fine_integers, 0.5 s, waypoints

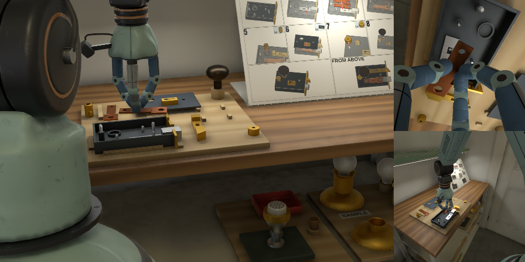R 437 -11 90, 0 1 -100, 99 13 0, 6, tips 0 -18 146, 6 5 145, -5 5 146. Base. Camera -511 -247 424, 92 12 -38, 12 -99 -3
43715,-1118,9025,-20629,-23624,-168,574,0,-1822,14601,561,512,14535,-454,507,14568,0,0,0

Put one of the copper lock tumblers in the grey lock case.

42662,1057,6458,-18424,-25328,-188,1781,0,477,13327,-1910,-1170,12326,2078,-1242,12256,-9,0,0
